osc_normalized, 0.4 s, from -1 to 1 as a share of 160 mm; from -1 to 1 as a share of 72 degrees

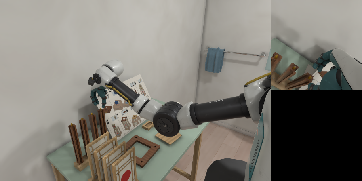R 690 -239 282, 0 0 -100, 98 -18 0, 36, tips 15 22 124, 24 73 125, 6 73 125, -10 40 66, -22 39 60. Base. Camera 123 332 714, 48 -77 -43, -86 -51 -4

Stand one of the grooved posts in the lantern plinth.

[-0.004, 0.001, -0.174, -0.005, -0.003, 0.006, 0.24, 0.000, 0.000, 0.000, 0.000, 0.000, 0.000, 0.000, 0.000, 0.000, 0.000, 0.000, 0.000, 0.000, 0.000, 0.000, 0.000, 0.000, 0.000]
